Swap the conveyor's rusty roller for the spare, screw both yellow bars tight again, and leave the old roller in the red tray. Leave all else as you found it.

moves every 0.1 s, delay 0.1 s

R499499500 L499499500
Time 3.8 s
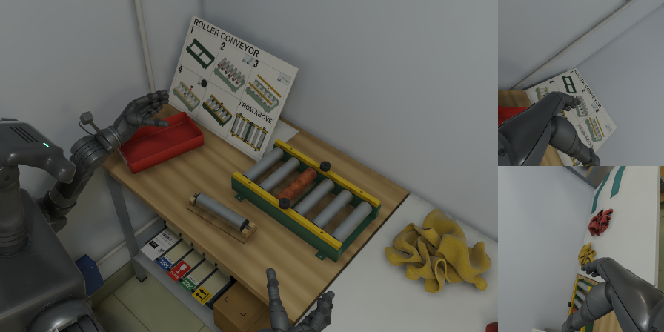C547 R526688354521493597590541484096t515488623i521606624m504606625r487607622l472604602e472748277 L447701492598489514514504401096t515512623i521394624m504394625r487393622l472396602e358772454

hold
Li501500500r500511501l500502501
Li502500500m501500500r500542494l502524507
Lm502500500r502564467l506554496
Lr503552448l507561468
Li501500500r502524456l504538454
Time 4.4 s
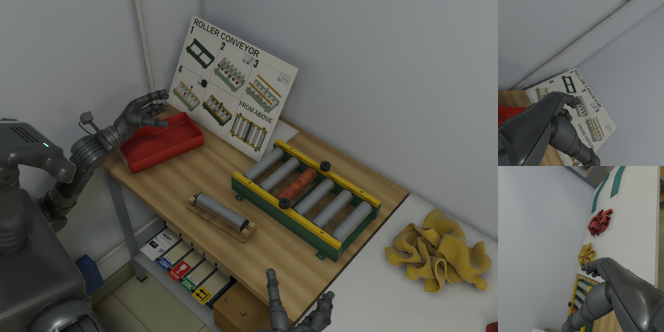C547 R526688354521493597590541484096t515488623i521606624m504606625r487607622l472604602e472748277 L447701491599489514514504401096t515512623i523395624m505394625r488437614l474422609e358772454

Ll502512463
Lr500500495l500500483
Lr500499495l501500494
Lr500499496
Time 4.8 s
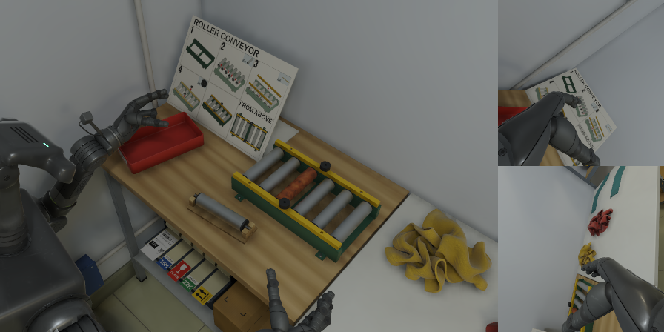C547 R526688354521493597590541484096t515488623i521606624m504606625r487607622l472604602e472748277 L447701491599489514514504401096t515512623i524395624m506394625r490461570l479461562e358772455

Ri501500500r500489501l500498501
Ri502500500m501500500r500458494l502476507
Rm502500500r502437467l506446496
Rm502500500r503449447l507439468
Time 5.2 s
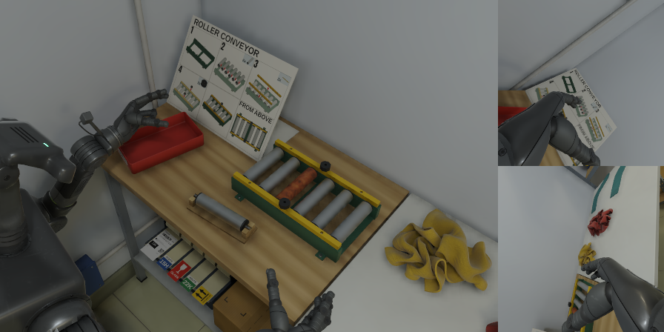C547 R526688354521493597590541484096t515488623i522605624m504606625r487591622l472598605e472748277 L447701491599489514514504401096t515512623i524395624m506394625r490460567l479461559e358772455

Ri501500500r502476456l505460455
Rr501496479l501489465
Rl500501483
Rr500500498l500501494
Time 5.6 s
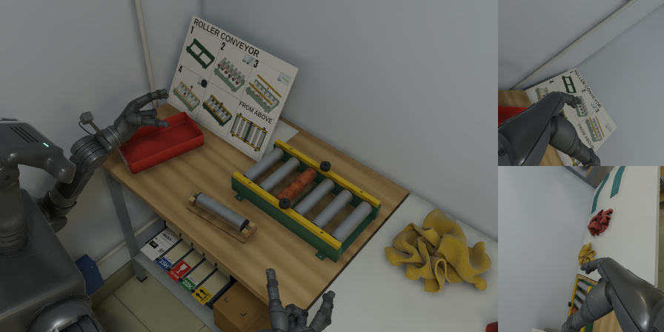C547 R526688354521493597590541484096t515488623i524605624m506606625r490540571l478538567e472748277 L447701491599489514514504401096t515512623i524395624m506394625r490460567l479461559e358772455

R499496500r500501496l501500496 L499497500e506501493
R498489500e500492500 L498490500e516500479
R497480499500500499500r500500498e498484500 L498480500500500499500e523494468
R497473499r500500499e497476499 L497473499e525485464
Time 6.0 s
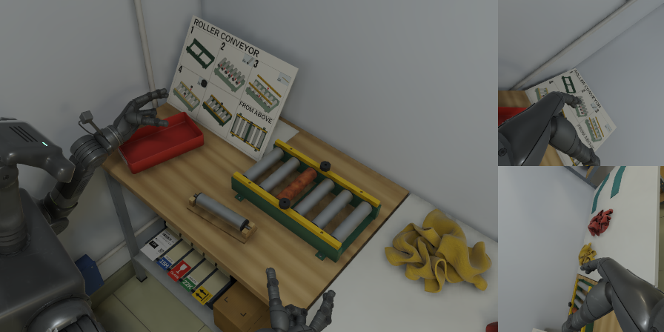C547 R526687354521493597590541484096t515488623i524605624m506606625r490540567l479539560e472747277 L447700491599489513514504401096t515512623i524395624m506394625r490460567l479461559e361772452

R498469499e498470498 L498469499e526479467
R498468500500500500500e500468497 L498469500500500500500e524475472
R499472501e498471497 L499472501e517475476
R500474502e497473497 L500475502e513474479
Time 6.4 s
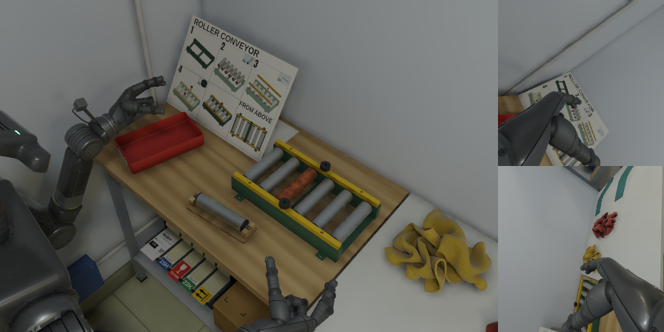C547 R525674353521492597590540484096t515488623i524605624m506606625r490540566l479539559e472734276 L447687491598488513514504401096t515512623i524395624m506394625r490460567l479461559e372762438

R500476502e496474498 L500477501e509474480
R500476501e496474498 L500477501e510474480
R499477501e496475498 L499478501e509474481
R500477501e497475497 L500479502e511474481
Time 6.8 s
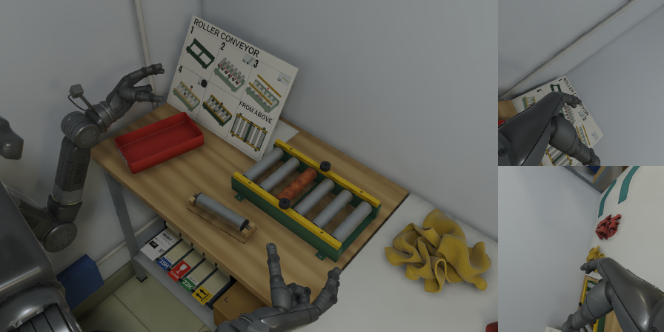C547 R526666354521492597590540484096t515488623i524605624m506606625r490540566l479539559e471726275 L447679491598488513514504401096t515512623i524395624m506394625r490460567l479461559e375755433

R500478502e497474497 L500479502e512474481
R501481502e496477498 L500482502e512474478
R500487502500500501500e493483499 L501488502e509477477
R500495502 L501496502499500501500e508486481
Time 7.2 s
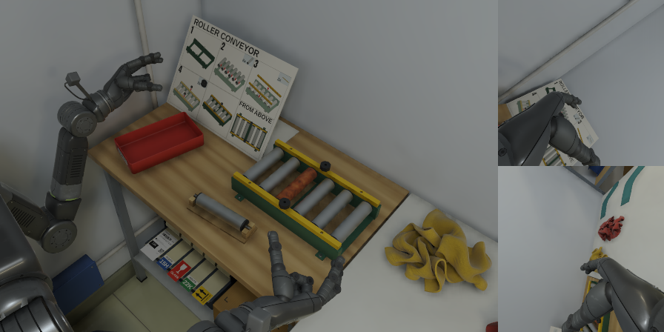C547 R526658354521492597590540484096t515488623i524605624m506606625r490540566l479539559e469717274 L447671491598488513514504401096t515512623i524395624m506394625r490460567l479461559e379745425

hold
R500500502499500500500
hold
hold
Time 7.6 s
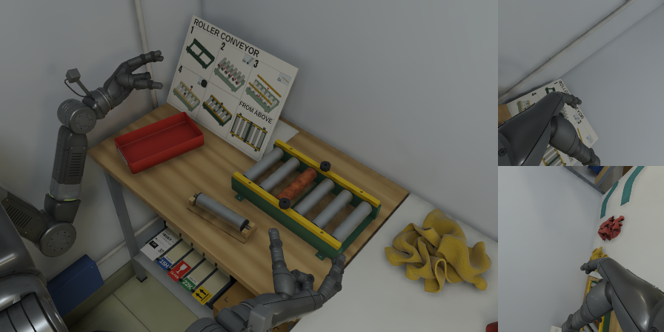C547 R526657354521493597590541484096t515488623i524605624m506606625r490540566l479539559e468715274 L447671491599490513514504401096t515512623i524395624m506394625r490460567l479461559e381741421

hold
B503497503
B510489511
B519479521
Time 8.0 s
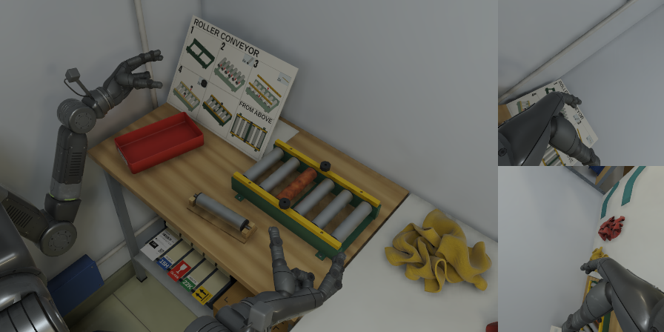C547 R527656356520493598590540484096t515488623i524605624m506606625r490540566l479539559e471714275 L447670492598489514515503401096t515512623i524395624m506394625r490460567l479461559e383741420

B529470530
B536462537
L504500500 B542457543
B545454547
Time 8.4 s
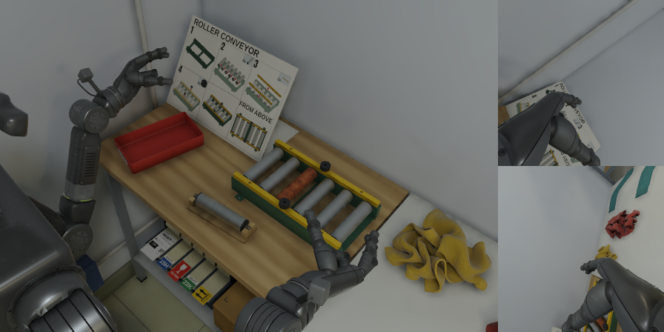C547 R545657366512493599591541492096t515488623i524605624m506606625r490540566l479539559e490714279 L453670495597489523523503403096t515512623i524395624m506394625r490460567l479461559e392741419

B546453548
B545454546
B541458543
B536463537
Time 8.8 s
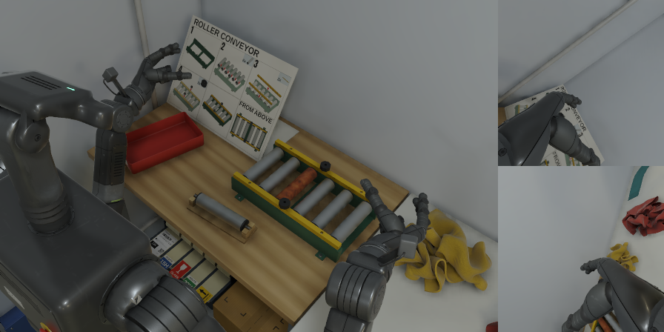C547 R570657386498493600591541505096t515488623i524605624m506606625r490540566l479539559e527714292 L462670501593489536536504407096t515512623i524395624m506394625r490460567l479461559e411741417

B528471530
B520479521
B510489512
hold
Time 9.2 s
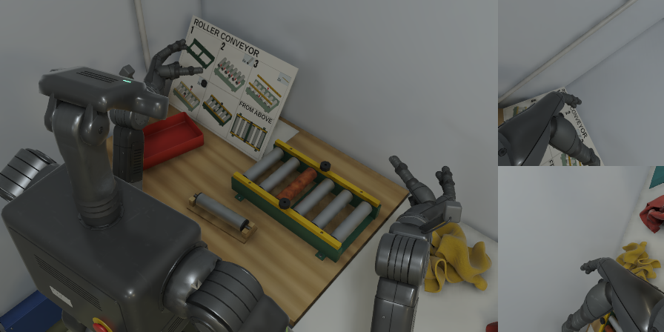C547 R583658400490493599590541512096t515488623i524605624m506606625r490540566l479539559e551714304 L466671506590490543543503410096t515512623i524395624m506394625r490460567l479461559e423741418

hold
hold
hold
hold
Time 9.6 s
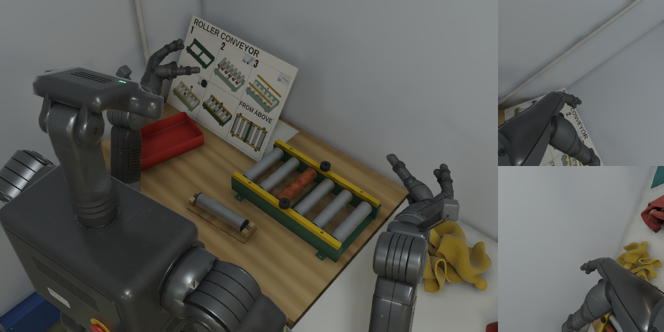C547 R581657399490493599591540512096t515488623i524605624m506606625r490540566l479539559e552714305 L464670505590489543544503410096t515512623i524395624m506394625r490460567l479461559e424741418

hold
hold
hold
hold
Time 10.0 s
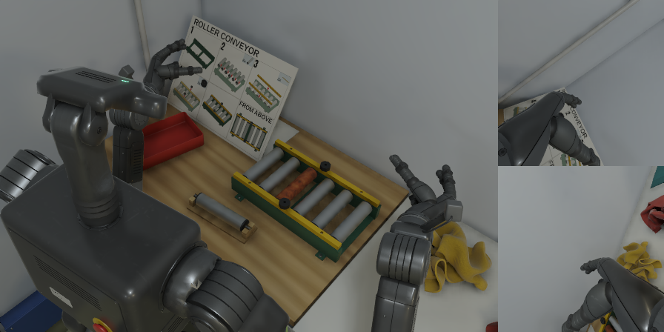C547 R583657399490493599590541512096t515488623i524605624m506606625r490540566l479539559e552714305 L465670505590489543544504410096t515512623i524395624m506394625r490460567l479461559e424741418

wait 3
R498499502500499500500
R494498505501497502500
R490497510502495504500
R485497514503492506500
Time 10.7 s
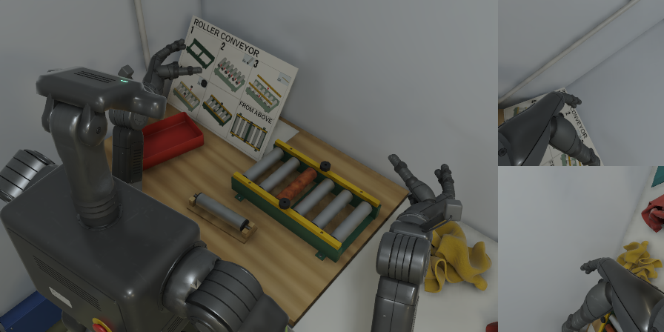C547 R582657400489493599590541513096t515488623i524605624m506606625r490540566l479539559e552714305 L465670505590489543544504410096t515512623i524395624m506394625r490460567l479461559e424741418

R481496518504489507500e505494502
R476495521505486510500e507493501
R471494523505484513500e509490502
R466493523505481516500e509491505
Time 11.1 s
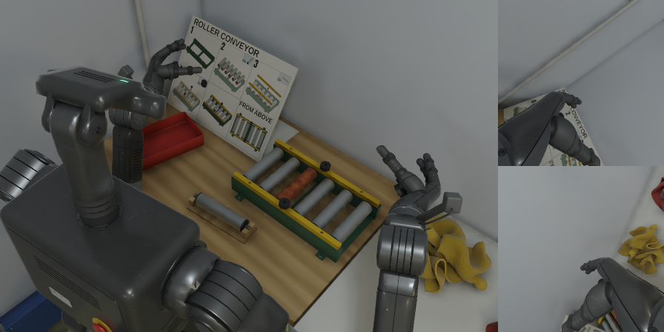C547 R575656406477486596583549527096t515488623i524605624m506606625r490540566l479539559e554712306 L465670505590489543544504410096t515512623i524395624m506394625r490460567l479461559e424741418

R463492523505480519500e510489505
R461490522505479522500e511487505
R460490521505478525500e511486504
R460488519504477529500e511485505
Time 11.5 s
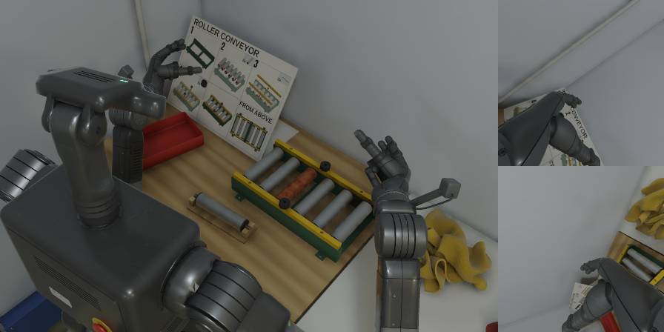C547 R561653414459472587560564549096t515488623i524605624m506606625r490540566l479539559e558708308 L465670505590489543544504410096t515512623i524395624m506394625r490460567l479461559e424741418

R462488516502478533500e511484505
R466486514499479536500e512482504
R471486513497480539500e511481504
R478484513495481543500e511480504
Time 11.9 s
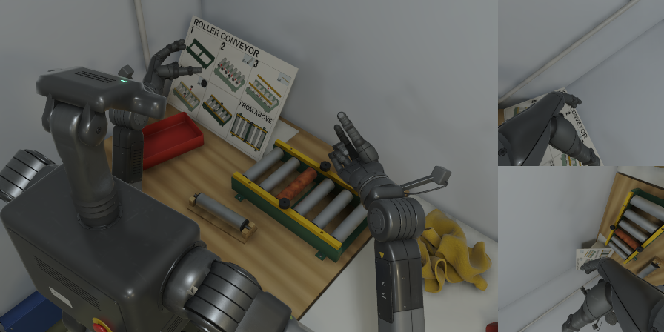C547 R546647419452451573514578561096t515488623i524605624m506606625r490540566l479539559e562702310 L465670505590489543544503410096t515512623i524395624m506394625r490460567l479461559e424741418

R485485513494484547500e510480503
R493485515492486551500e510480504
R503486518490489554500e509483505
R512488522488491559500e508484508
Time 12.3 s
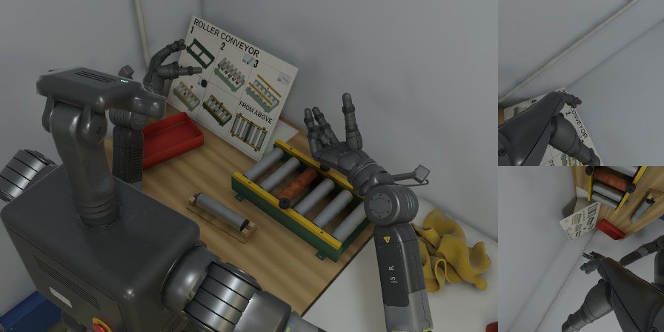C547 R541641424473433569454572552096t515488623i524605624m506606625r490540566l479539559e566694311 L465671505590489543544503410096t515512623i524395624m506394625r490460567l479461559e424742418

R519494526486494563500e507486510
R523502530484496565500e507488513
R525510532484498565500e507490517
R524519534483500564500
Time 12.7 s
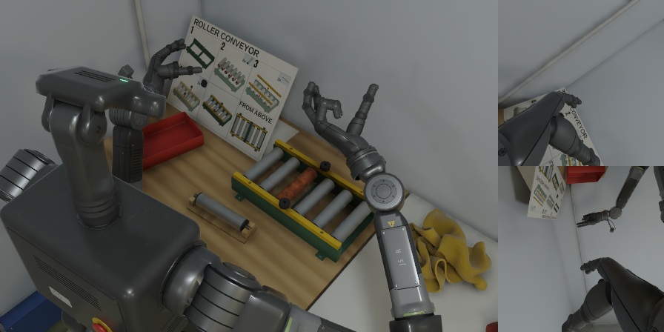C547 R549639434519444580409521536096t515488623i524605624m506606625r490540566l479539559e569688315 L465670505590489543544504410096t515512623i524395624m506394625r490460567l479461559e424741418

R522529533481502562500
R518537530481504558500e507487517
R514544526480507556500e507485516
R511548521480509552500e506486516
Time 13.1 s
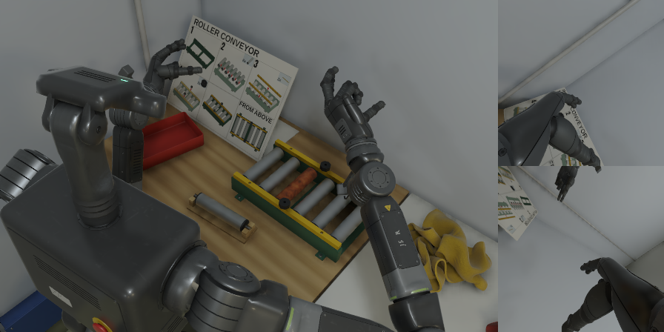C547 R559651447548495588420457541096t515488623i524605624m506606625r490540566l479539559e572685322 L465670506590489543544503410096t515512623i524395624m506394625r490460567l479461559e424741418

R507551515479510548500e505487515
R505552509479512543500e504486514
R503551503480514538500e504485512
R502548498481515534500e503485511
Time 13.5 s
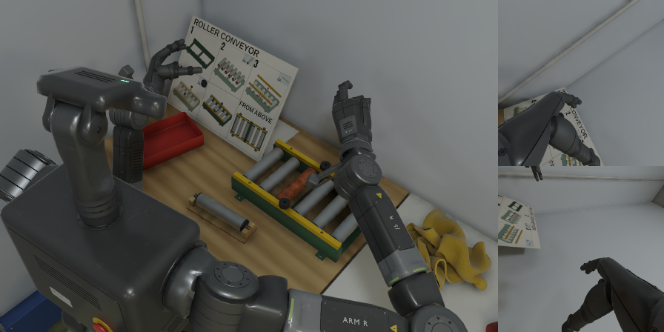C547 R563673453545549575464433565096t515488623i524605624m506606625r490540566l479539559e574680327 L465670506590489543544503410096t515512623i524395624m506394625r490460567l479461559e424741418

R501545493482516529500e503485509
R501539490483516525500e502487509
R501535488484515521500e502488507
R501528487487514517500e501490506
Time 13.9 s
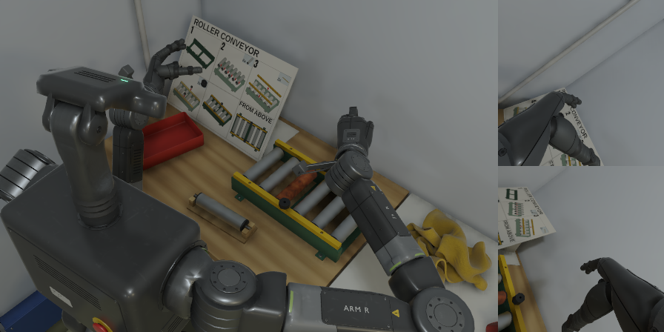C547 R564692450531580551505445583096t515488623i524605624m506606625r490540566l479539559e575674331 L465670506590489543544504410096t515512623i524395624m506394625r490460567l479461559e424741418

R500523488489512513500e501491505
R499518489491510510500e501492503
R499513491493507507500e500494504
R499508494495505505500e500497503
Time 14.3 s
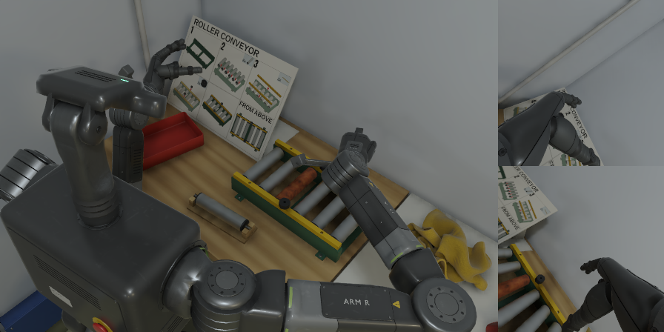C547 R564702445521592534529461588096t515488623i524605624m506606625r490540566l479539559e575671333 L465670506590489543544504410096t515512623i524395624m506394625r490460567l479461559e424741418

Re500498502
R499500499
hold
hold
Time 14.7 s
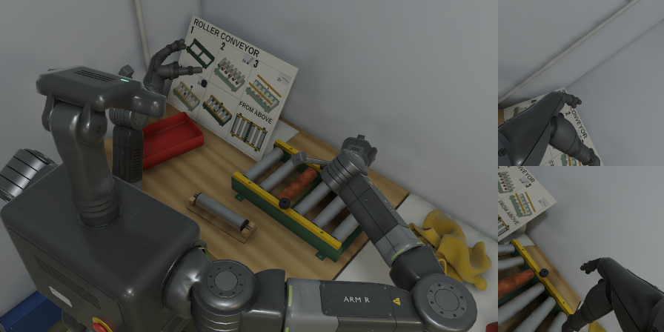C547 R564705443518594529534467588096t515488623i524605624m506606625r490540566l479539559e575670333 L465670506590489543544504410096t515512623i524395624m506394625r490460567l479461559e424741418

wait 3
R498498500
hold
hold
R498498501
hold
hold
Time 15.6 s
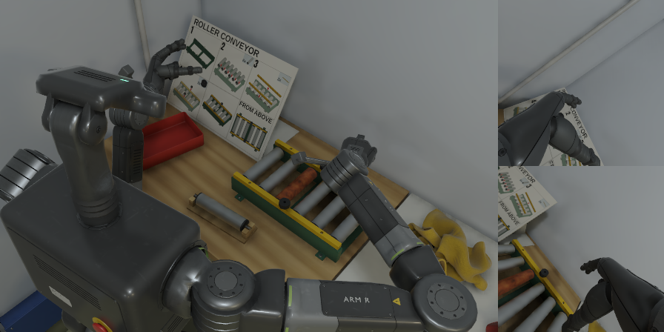C547 R564705443518594529534467588096t515488623i524605624m506606625r490540566l479539559e575670333 L465670506590489543544504410096t515512623i524395624m506394625r490460567l479461559e424741418

R498500504500501500500t500503501i500494501m500497500 L500501498501501501500t500497501i500506501m500503500e493502503
R497502509t500509501i500488501m500491500 L502502495502502503500t500491501i500512501m500509500e484504505
R495506518500502501500t500512501i500486501m500488500 L506505491504505507500t500488501i500514501m500512500e469506509
R494509527500503503500t500512500i500488500m500488500 L509507487506507510500t500488500i500512500m500512500e457505513
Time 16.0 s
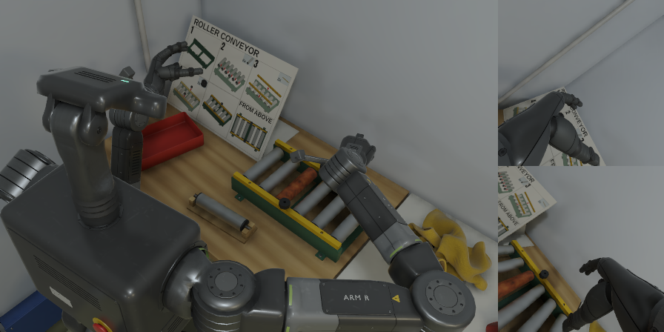C547 R564705445519594528535467588090t515494624i524596626m506600625r490540566l479539559e575670335 L466671504591491541542506409089t515506624i524404626m506400625r490460567l479461559e422742418

R493512536500504504500t500511500i500489500m500488500 L512511483508509513500t500489500i500511500m500512500e445503518
R492513541501504503500t500513500i500489500m500488500 L515512480510510515500t500487500i500511500m500512500e441499521
R492512539501504503500t500507500i500496500m500488500 L517513479510511517500t500493500i500504500m500511500e451496519
R493511534501503502500t500505500i500496500m500495500 L517513478510511517500t500495500i500504500m500505500e465494514
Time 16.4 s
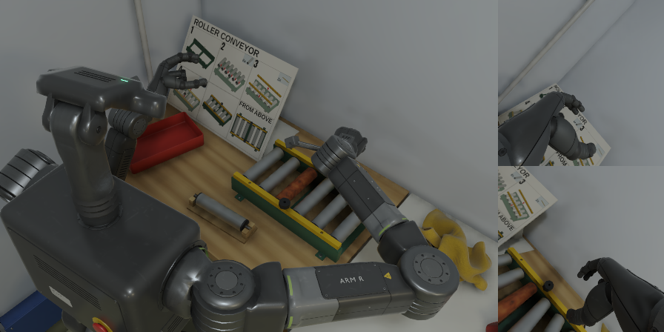C547 R561710458516595528541468586060t515509624i524582626m506585625r490540566l479539559e574673348 L472676497595504530529522407060t515491624i524418626m506415625r490460567l479461559e403743424

R496508524500502502500t500504500m500496500 L517512477510511516500t500496500m500504500
R497505515500501501500t500505500i500497500r500500499 L517512477510511516500t500495500i500503500r500500499
Rt501520498i499490499m500490498r500500497l500500498 L517512477510511517500t501480498i499510499m500510498r500500497l500499498
R498499502t500502500i500498500m500498500r500500499l500500501 L517511477510511517500t500498500i500502500m500502500r500500499l500499500
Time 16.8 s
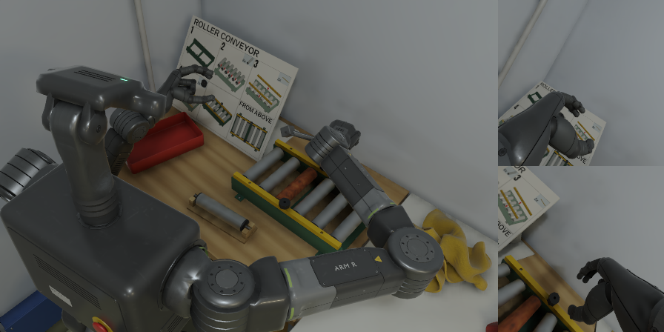C547 R559713467514595527544469585050t515514624i524579626m506579625r490540566l479539559e572675359 L479682489596522518509538408050t515486624i524421626m506421625r490460566l479461559e392741429

Rt500497500i500502500m500502500r500500501l500500501 L518511477510511516500t500503500i500498500m501498500l500500501
L518511477510511516500r500500501
L519512477510511516500r500500501
L518512477510511517500
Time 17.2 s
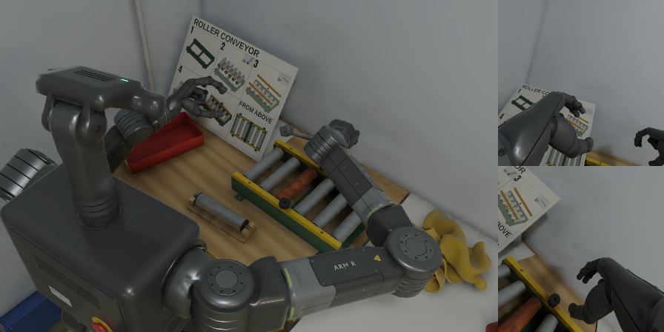C547 R559713468514595527544469585049t515515624i523579625m506579625r490540566l479539560e572675360 L486687480591541509487549414049t515485624i523421625m507421625r490460566l479461560e385736436

L519512477510511516500
L519512477510511517500
L519512477510511516500
L519512477510511517500
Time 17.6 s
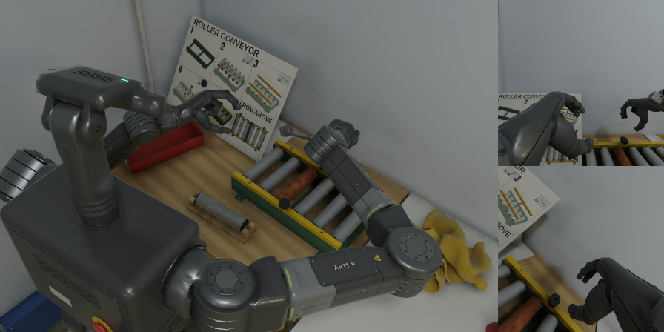C547 R559713468514595527544469585050t515515624i523579625m506580625r490540566l479539560e572676360 L493693472581559504464554424050t515485624i523421625m507420625r490460566l479461560e385731445

L519512476510511516500
L519512476510510517500
L519512475510510516500
L520513475510511516500
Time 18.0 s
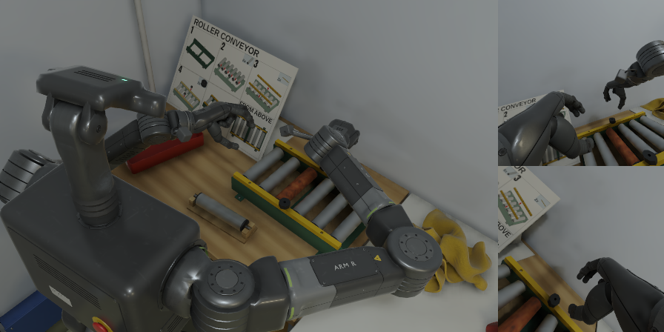C547 R559713468514595527544469585050t515515624i523579625m506580625r490540566l479539560e572676360 L500699463566575502442553438050t515485624i523421625m507420625r490460566l479461560e391726452

L521514473510511516500
L523516472509511517500e534485513
L524516469509511517500e538486510
L525517469510511516500e540486507
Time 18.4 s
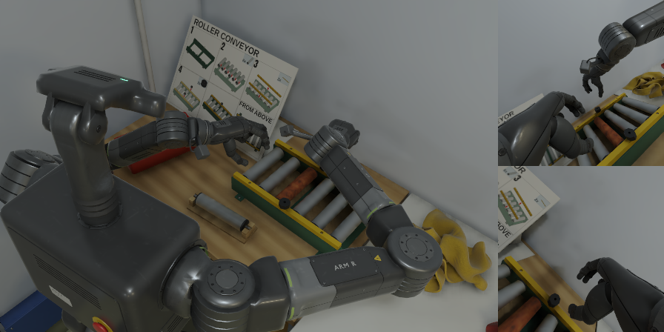C547 R559713468514595527544469585050t515515624i523579625m506580625r490540566l479539560e572675360 L508706453549587504424545453050t515485624i523421625m507420625r490460566l479461560e402721458

L523516470509510515500
L520514474508508513500
L514510481506506509500
L508506488504504506500
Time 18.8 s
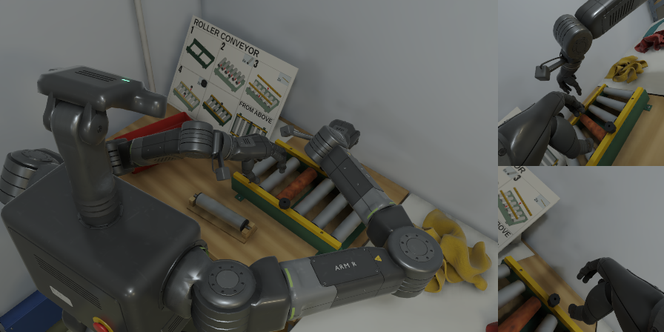C547 R559713468514595527544469585050t515515624i523579625m506580625r490540566l479539560e572676360 L516712443532594509411533468050t515485624i523421625m507420625r490460566l479461560e416716459

L503502494
hold
hold
hold
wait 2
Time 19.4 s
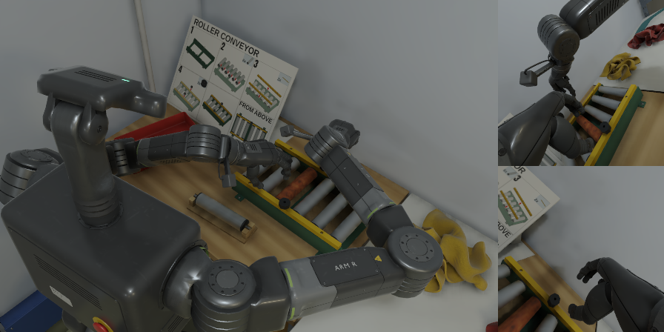C547 R559713468514595528544469585050t515515624i523579625m506580625r490540566l479539560e572676360 L518713441529595511409531471050t515485624i523421625m507420625r490460566l479461560e421715459

L498498500
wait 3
R499499500500502500500t500503500i500497500m500498500 L499500499t500496500i500503500m500502500
R499500501499504501500t500505500i500495500m500495500 L500501499499500501500t500494500i500505500m500505500
R498502502498507502500t500505500 L502503499499499503500
R497504503497510504500t499500500i500499500m500499500 L504504499498499504500i500503500m500504500
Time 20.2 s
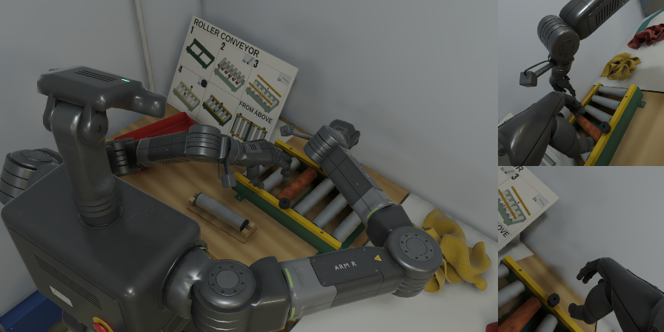C547 R559714468514595527546470584046t515517624i523577625m506578625r490540566l479539560e571676360 L518714441528595510409530471045t515483624i523423625m507422625r490460566l479461560e421715459

R496506504496513504500t500507499i500496499m500497499r500500499l500500499 L506506499498498506500t500493499i500504499m499503499r500500499l500500499
R497507504495515505500t500501500i500499500m500498500r500500499l501500500 L507507499497498506500t499500500i500501500m500501500r501500500l501500500
R497507505495516505500t501508499i500496499m500496499l500500499 L507507499497498507500t500493499i500504499m500504499r500500499l500500499
R497507504495517506500t501517496i499491498m500491498r500500497l500500498e490499524 L507507499497498507500t500503501i500499501m500500501r500500501l501500500
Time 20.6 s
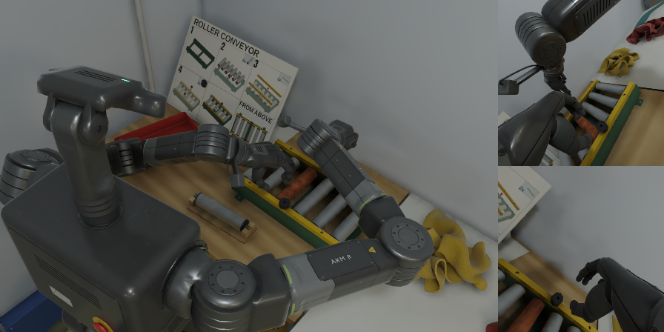C547 R559716469513597520560476577036t515522624i523573625m506574625r490540566l479539559e569677367 L520716440521597508408523468035t515477624i523428625m506427624r490460566l479461559e425714458

R496507504495517506500t500498500i500501500m500500501r500500501l500500501 L507507498498498507500i500499500
R497507504494516505500r500500501l500500501 L507508498498498506500
R497507505494516505500 L507508499497498506500t500502500
R497507505495516505500 L507508499497498506500
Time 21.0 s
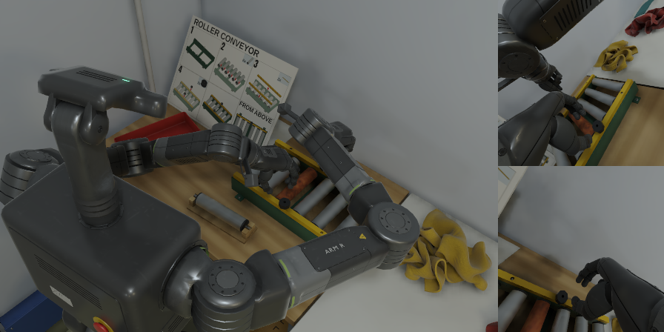C547 R558719470508599511576487563032t515525623i523571625m506571625r490540566l479539559e565677375 L523719440512599505407513465037t515479625i523427625m506427625r490460566l479461559e431713457

R497508504495516505500 L507508499497498507500
R498509504495515505500 L506508498498499506500
R498511503496512504500 L505510499498499505500
R498513502497509503500 L503514499499499503500
